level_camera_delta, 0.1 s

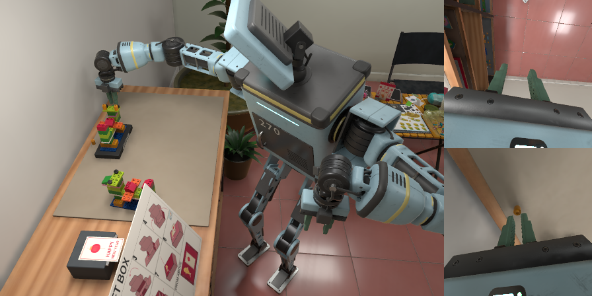R -494 907 1287, 0 100 -1, 97 -1 -24, 13. L 263 760 510, 0 100 0, 98 0 -20, 40. Base. Camera 963, 1 68 73, 100 -1 0

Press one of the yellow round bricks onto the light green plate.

R500510501 L500500500500500500499 B500500500
